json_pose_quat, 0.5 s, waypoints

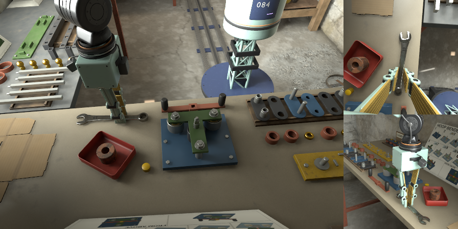R 696 -632 24, 0 0 -100, -100 7 0, 18. Camera 1179 -469 562, -65 0 -76, 6 100 -5
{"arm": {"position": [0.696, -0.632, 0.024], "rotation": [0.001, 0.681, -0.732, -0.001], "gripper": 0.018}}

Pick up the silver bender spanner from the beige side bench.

{"arm": {"position": [0.696, -0.631, 0.040], "rotation": [0.001, 0.701, -0.714, -0.001], "gripper": 0.000}}
